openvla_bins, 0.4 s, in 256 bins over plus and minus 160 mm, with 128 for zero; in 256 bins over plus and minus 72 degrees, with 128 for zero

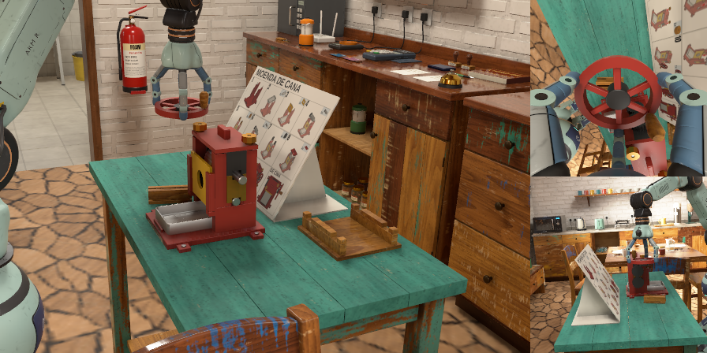R -193 -167 1417, -5 91 41, 93 19 -30, 116, tips 0 -66 147, 56 33 147, -58 33 147. Base. Camera 540, 2 -94 -34

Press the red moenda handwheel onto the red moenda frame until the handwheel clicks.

151 88 70 151 137 147 181 128 128 128 128 128 128 128 128 128 128 128 128
